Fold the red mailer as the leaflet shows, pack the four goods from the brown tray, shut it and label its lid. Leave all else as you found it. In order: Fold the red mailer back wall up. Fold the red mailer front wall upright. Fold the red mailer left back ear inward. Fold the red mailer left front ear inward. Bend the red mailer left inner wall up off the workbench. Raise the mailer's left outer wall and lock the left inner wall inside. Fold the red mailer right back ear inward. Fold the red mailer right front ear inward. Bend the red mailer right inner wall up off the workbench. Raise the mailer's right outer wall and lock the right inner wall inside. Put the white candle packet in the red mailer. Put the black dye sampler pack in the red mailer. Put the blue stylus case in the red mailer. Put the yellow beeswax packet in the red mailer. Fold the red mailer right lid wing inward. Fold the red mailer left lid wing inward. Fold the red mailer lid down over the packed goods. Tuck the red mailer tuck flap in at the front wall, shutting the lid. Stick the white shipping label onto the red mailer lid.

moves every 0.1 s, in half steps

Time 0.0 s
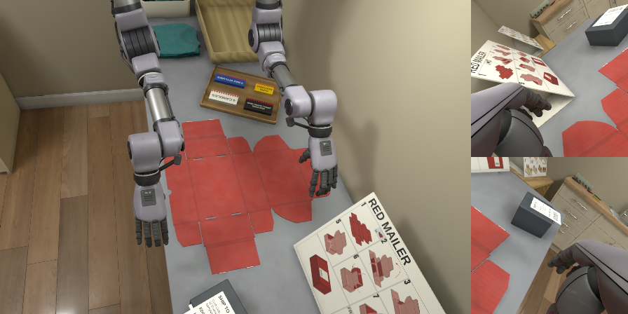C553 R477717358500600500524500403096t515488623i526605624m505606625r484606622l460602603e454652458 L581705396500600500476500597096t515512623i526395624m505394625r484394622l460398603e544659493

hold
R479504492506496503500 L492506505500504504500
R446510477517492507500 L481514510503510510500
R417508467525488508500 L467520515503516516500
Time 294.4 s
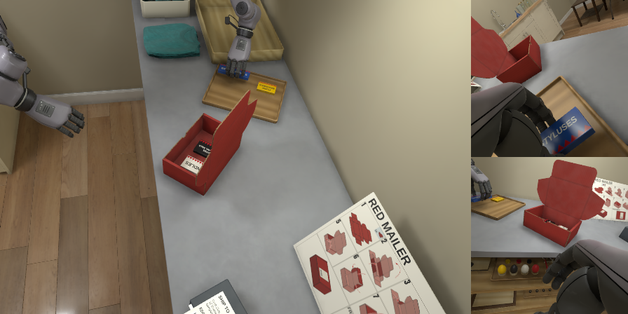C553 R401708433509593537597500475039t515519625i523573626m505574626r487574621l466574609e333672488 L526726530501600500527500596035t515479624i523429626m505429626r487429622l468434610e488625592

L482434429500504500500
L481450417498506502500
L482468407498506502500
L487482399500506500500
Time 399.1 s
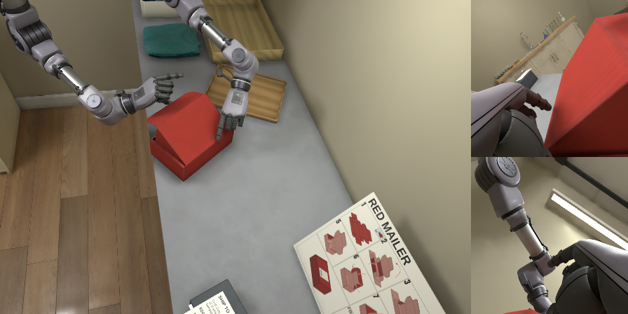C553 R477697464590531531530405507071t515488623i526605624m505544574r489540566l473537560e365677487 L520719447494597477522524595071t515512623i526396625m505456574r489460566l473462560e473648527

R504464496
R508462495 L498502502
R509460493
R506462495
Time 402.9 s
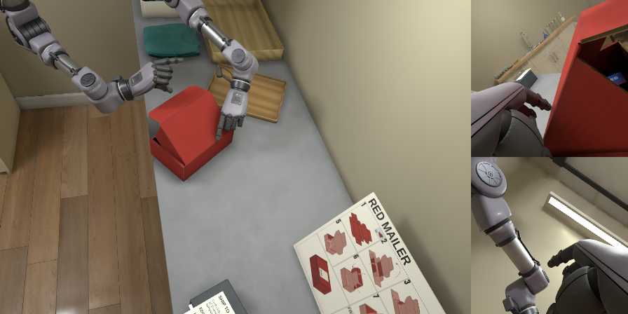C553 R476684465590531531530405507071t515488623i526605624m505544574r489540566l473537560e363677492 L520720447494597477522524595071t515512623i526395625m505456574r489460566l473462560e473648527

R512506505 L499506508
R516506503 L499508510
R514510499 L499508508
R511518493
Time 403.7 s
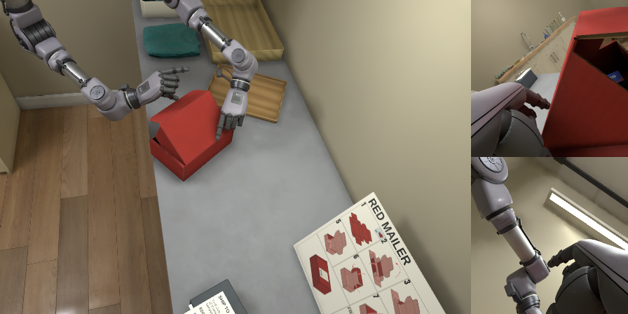C553 R481691464590531531530405507071t516488623i526605624m505544574r489540566l473537560e369676487 L520721449494597476521525595073t515512623i526392624m505456574r489460566l473462560e472650529

R515528487t499500500 Li499507502
R517526484
R519522484
R523520482 Li499507503
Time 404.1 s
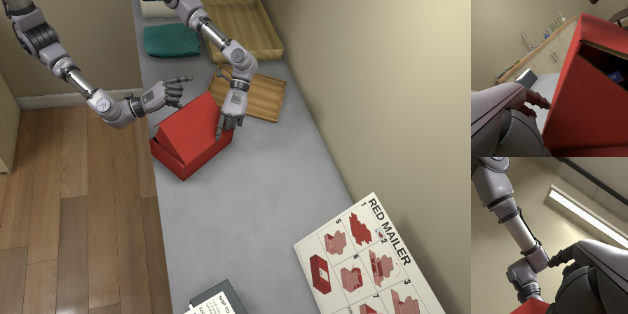C553 R484697461590531531530405507071t516488623i526605624m505544574r489540566l473537560e373675481 L520721449494597476521525595072t515512623i526393624m505456574r489460566l473462560e472650529

R525516482498498500500t498499499 L498504504i499508503
R521512482t497499499
R519508484t497500500 Li499509503
R511508491
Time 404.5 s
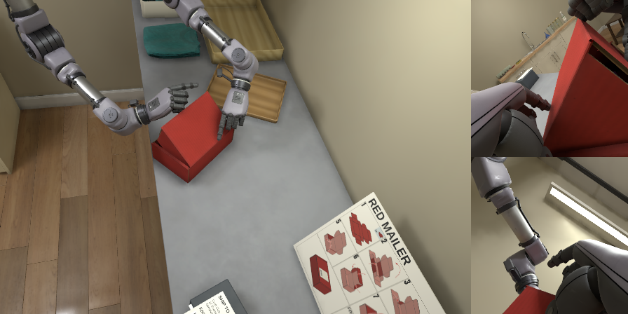C553 R489700456590531531530405508073t515486622i526605624m505544574r489540566l473537559e379673475 L521720448495597476520525595071t515512623i526395625m505456574r489460566l473462560e472650529

hold
Rt498502500
R504502502
Rt499503501 L489510507502504500500
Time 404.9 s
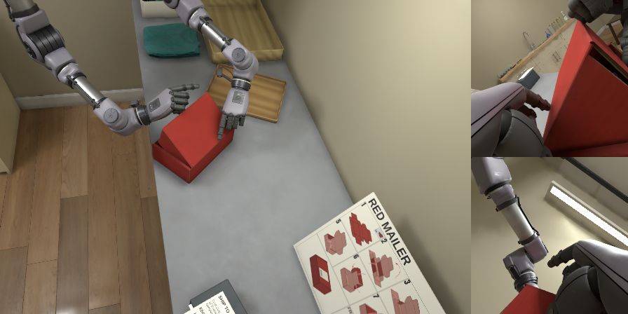C553 R489700456590532530531405509073t515486622i526605624m505544574r489540566l473537559e379673475 L521720448495597475520525595071t515512623i526395625m505456574r489460566l473462560e472650529

R500500498502500500500l500500502 L485504509502500500500
R496498496502502498500t499503501 L481498512502496500500
R494498499502502498500 L477496514
R498498500 L479496512
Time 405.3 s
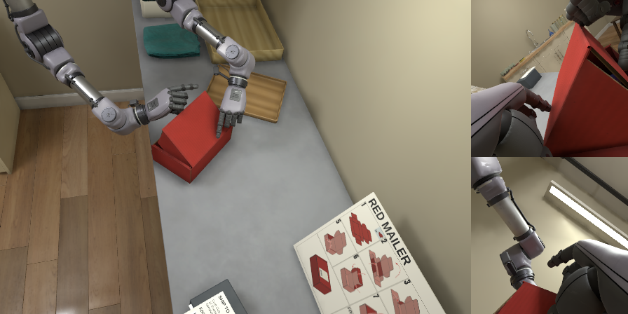C553 R488700455591531528530405508072t515487623i526605624m505544574r489540566l473538560e378673476 L518719450496597475516525595070t515512623i526398626m505456574r489460566l473462560e466656532

L481496512i499503501
R500500504t499503501 L479498514
R498504504 L477502514i500502501
R496508504 L477504514
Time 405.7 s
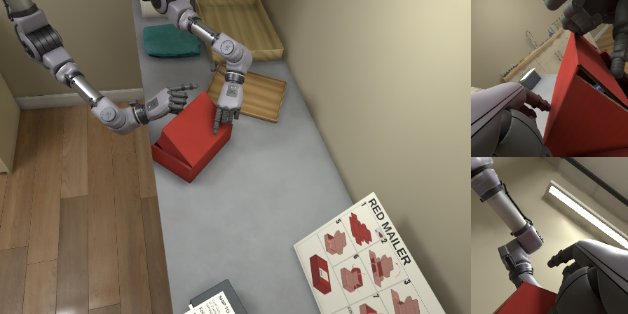C553 R488699455591531528530405508072t515487623i526605624m505544574r489540566l473537560e377673476 L516717452497597475517525595071t515512623i526397625m505456574r489460566l473462560e462660535

R496508504 L479506512
R498508504t499503501 L481510512
R498508504 L481512510504504502500
R498506504 L483514510
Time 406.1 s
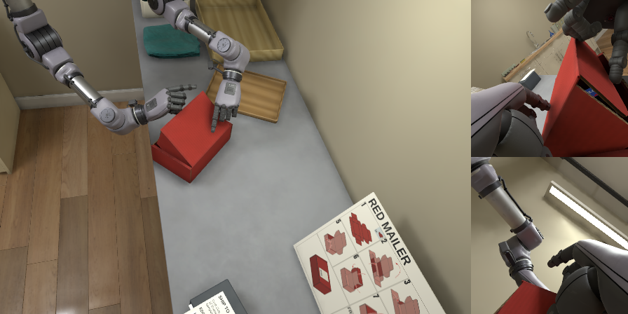C553 R487701456591531527530405508071t515488623i526605624m505544574r489540566l473537559e377674477 L514717453497597475516525595072t515512623i526395624m505456574r489460566l473462560e460662536

R498504504l500500501
hold
hold
hold
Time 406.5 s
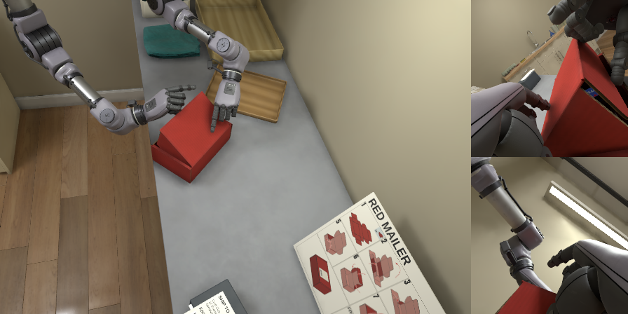C553 R487702456591531527530405507071t515488623i526605624m505544574r489540566l473537559e376674477 L514717454496597475515526595072t515512623i526394624m505456574r489460566l473462560e459662537

R500498502500504496500t500502500 L485506509501506506500
R496498502497512490500 L483500514499508510500
R494498503497514490500 L483494516499506508500
R498496502499512492500 L485488513
